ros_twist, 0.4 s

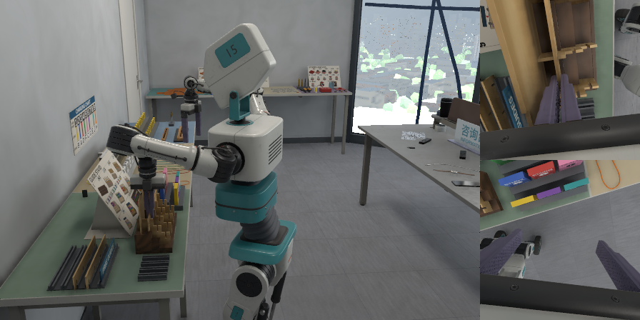R 450 -370 323, 0 0 -100, 0 -100 0, 128. L 404 116 129, 1 1 -100, -91 -42 -1, 4. Base. Camera -471 1466 864, 33 -89 -31, -94 -34 0

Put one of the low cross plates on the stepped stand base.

right_twist: {linear: {x: 0.000, y: 0.000, z: 0.000}, angular: {x: 0.00, y: 0.00, z: 0.00}}
right_gripper: {position: 0.128}
left_twist: {linear: {x: -0.001, y: 0.001, z: -0.021}, angular: {x: 0.00, y: 0.00, z: 0.00}}
left_gripper: {position: 0.000}
cmd_vel: {linear: {x: 0.000, y: 0.000}, angular: {z: 0.000}}
